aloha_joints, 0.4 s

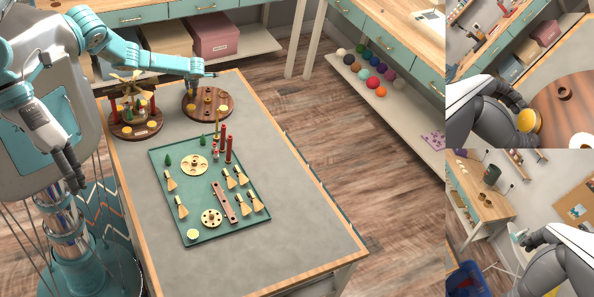R joints 112 29 -68 102 78 -109 73, 440 -115 614, 0 0 -100, 100 -8 0, 96, tips 15 -12 123, 21 106 124, 4 106 125. L joints -25 33 47 60 6 -77 104, -23 715 40, 0 0 -100, 87 -49 0, 45, tips 15 -17 124, 24 -77 125, 6 -77 125. Torso joints 558. Base. Camera 966 -324 1208, -42 54 -73, 76 65 4
[-0.433, 0.581, 0.814, 1.053, 0.097, -1.348, 1.817, 0.47, 0.015, -0.017, 0.124, 0.024, -0.077, 0.125, 0.006, -0.077, 0.125, 1.949, 0.503, -1.194, 1.783, 1.354, -1.898, 1.267, 1.00, 0.015, -0.012, 0.123, 0.021, 0.106, 0.124, 0.004, 0.106, 0.125, 0.558, 0.000, 0.000, 0.000]

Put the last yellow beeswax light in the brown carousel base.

[-0.471, 0.544, 0.830, 1.216, 0.094, -1.461, 1.833, 0.47, 0.016, -0.017, 0.124, 0.024, -0.076, 0.125, 0.006, -0.077, 0.125, 1.948, 0.504, -1.194, 1.783, 1.354, -1.898, 1.266, 1.00, 0.015, -0.012, 0.123, 0.021, 0.106, 0.124, 0.004, 0.106, 0.125, 0.558, 0.000, 0.000, 0.000]
